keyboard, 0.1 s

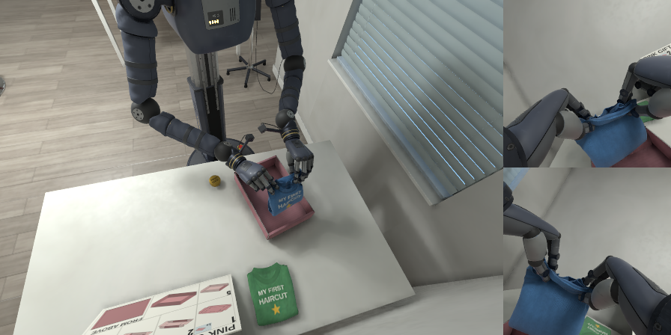R 107 682 346, 70 51 -50, 26 -83 -49, 2, tips 14 32 126, 26 49 125, 2 50 126, -10 43 56, -22 42 51. L 185 681 384, 5 74 -67, -35 64 68, 1, tips 13 -37 125, 18 -53 126, 4 -53 127, -13 -47 121, -28 -49 109. Base. Camera 1677, 4 85 53, 100 -5 0

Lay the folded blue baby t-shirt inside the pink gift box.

R> d2 f7 s5 i1 x2 L> d2 f7 s5 i1 x1
